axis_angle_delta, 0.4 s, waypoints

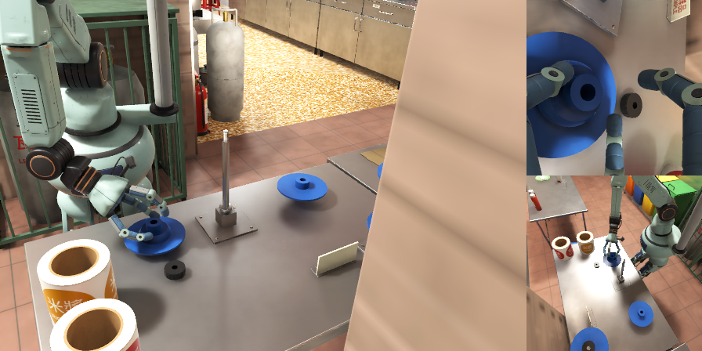R 361 139 77, 25 77 -59, 93 -2 36, 64, tips 0 -51 147, 30 17 147, -30 18 147. Camera 1162 130 659, -82 27 -51, 29 96 4

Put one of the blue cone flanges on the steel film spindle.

position: 0.1 -0.2 -0.1; rotation: 0.13 0.84 -0.53 2.4; gripper: 5.3; thumb: 0.0 -0.1 0.0; index: -0.8 -0.5 0.0; middle: 0.8 -0.5 0.0
